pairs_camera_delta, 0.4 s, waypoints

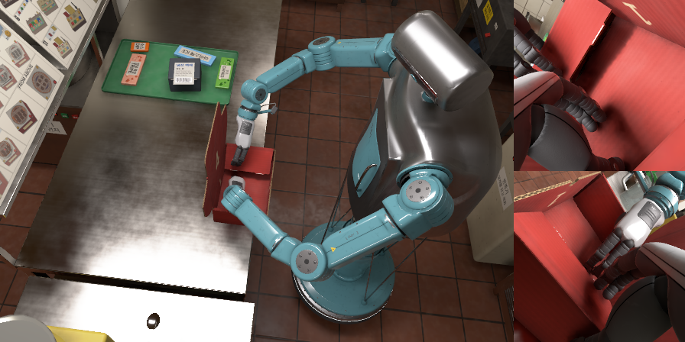R -63 -58 1461, -30 55 78, -12 79 -60, 62, tips 15 9 124, 21 86 125, 4 85 125. L -84 90 1423, -29 47 84, -13 85 -52, 44, tips 14 -21 124, 21 -81 125, 4 -79 125. Base. Camera 2115, 4 -54 -84

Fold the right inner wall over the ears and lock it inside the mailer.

R: position x=-1 y=+2 z=+7 rotation rx=+0.1 ry=+0.2 rz=-0.1 grip=-8 thumb thumb_x=+0 thumb_y=+4 thumb_z=+0 index index_x=+0 index_y=-1 index_z=+0 middle middle_x=+0 middle_y=-5 middle_z=+0 | L: position x=+0 y=+13 z=+8 rotation rx=-0.8 ry=+0.1 rz=-0.5 grip=+5 thumb thumb_x=+2 thumb_y=+5 thumb_z=+1 index index_x=+0 index_y=+2 index_z=+0 middle middle_x=+0 middle_y=+1 middle_z=+0 | base forward=+0 left=+0 turn_left=+0.0
